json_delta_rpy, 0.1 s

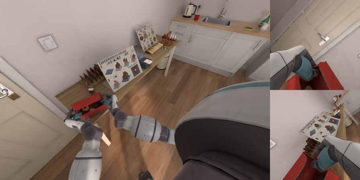R 660 -106 886, 83 53 -16, 54 -84 0, 0, tips 20 45 153, 25 75 157, 9 56 79. L 676 94 884, 95 -26 -15, -27 -96 0, 0, tips 22 -49 152, 24 -69 155, 9 -56 79. Base. Camera 135 -46 1507, 53 -38 -76, -58 -81 0

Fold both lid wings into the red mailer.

{"right": {"position": {"x": -12.9, "y": 0.4, "z": 0.3}, "grip": 0.06, "thumb": {"thumb_x": 1.0, "thumb_y": -4.1, "thumb_z": -0.1}, "index": {"index_x": -0.1, "index_y": 4.0, "index_z": -0.8}, "middle": {"middle_x": 0.0, "middle_y": -1.0, "middle_z": 4.1}}}
